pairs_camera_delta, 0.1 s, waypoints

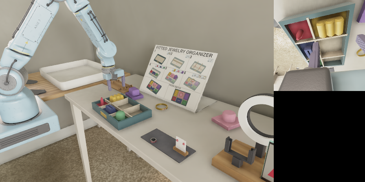R -134 -15 1053, 6 92 38, 81 -27 53, 72. Camera 481, -5 -93 -37

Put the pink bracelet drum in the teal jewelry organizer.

position x=+13 y=-21 z=-16 rotation rx=+0.5 ry=+0.3 rz=+0.9
